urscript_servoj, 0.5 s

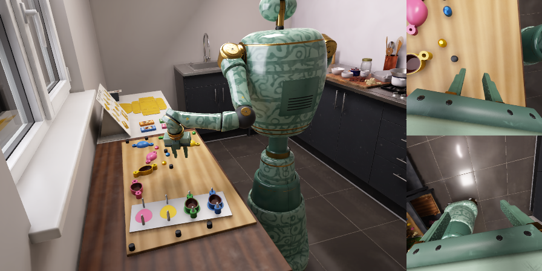R joints 22 11 -3 99 118 164 111, 434 -279 104, 0 0 -100, 0 -100 0, 110. L joints -47 1 84 107 110 -122 130, -73 529 96, 29 -12 -95, -36 -93 1, 38. Torso joints 451. Base. Camera -1219 704 695, 89 -22 -40, -27 -96 -6
servoj([0.3877, 0.1838, -0.0522, 1.7345, 2.0647, 2.8581, 1.9398]) # right
rq_move(0) # right
servoj([-0.8221, 0.0093, 1.4632, 1.8691, 1.9264, -2.1218, 2.2765]) # left
rq_move(168) # left
set_torso([0.451])
set_base([0.000, 0.000, 0.0000])

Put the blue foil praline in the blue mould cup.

servoj([0.3868, 0.1795, -0.0482, 1.7322, 2.0645, 2.8523, 1.9401]) # right
servoj([-0.6344, 0.2667, 1.2538, 1.7679, 1.9349, -2.0836, 2.3852]) # left
